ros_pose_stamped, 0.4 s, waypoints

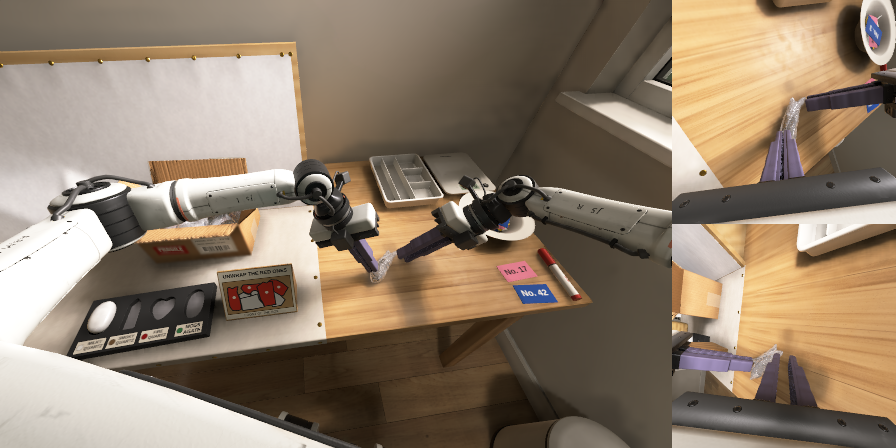R 530 -53 27, -14 64 -76, 27 -71 -65, 16. L 471 23 39, 6 -46 -88, 11 -88 47, 1. Base. Head 15 48. Camera 146 20 529, 65 17 -74, 26 -97 0
right_pose: {position: {x: 0.5302, y: -0.0529, z: 0.0273}, orientation: {x: -0.925, y: -0.153, z: 0.019, w: 0.348}}
right_gripper: {position: 0.0161}
left_pose: {position: {x: 0.4706, y: 0.0230, z: 0.0394}, orientation: {x: 0.969, y: 0.061, z: 0.016, w: 0.241}}
left_gripper: {position: 0.0015}
base: {forward: 0.0000, left: 0.0000, turn_left: 0.000}
head: {pan: 0.261, tilt: 0.837}

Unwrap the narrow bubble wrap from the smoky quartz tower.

right_pose: {position: {x: 0.5269, y: -0.0590, z: 0.0460}, orientation: {x: -0.932, y: -0.122, z: 0.020, w: 0.340}}
right_gripper: {position: 0.0340}
left_pose: {position: {x: 0.4703, y: 0.0240, z: 0.0390}, orientation: {x: 0.969, y: 0.062, z: 0.015, w: 0.239}}
left_gripper: {position: 0.0011}
